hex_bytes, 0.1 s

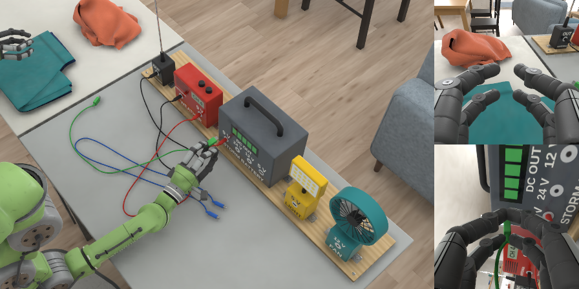R -24 1202 813, 61 -19 77, 19 98 8, 0, tips 18 -4 146, 18 6 146, -18 9 146, -18 -7 146. L -638 1180 1232, 85 28 45, 47 0 -88, 15, tips 18 16 147, 18 -16 147, -18 -16 146, -18 16 147. Base. Camera 1331, 0 82 57, 100 0 0

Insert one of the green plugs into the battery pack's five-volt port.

8A67F97FF8427A681DFFF800800800800800800800800800800800800800800800800800800E14800800800800800800800800800800800800800800800
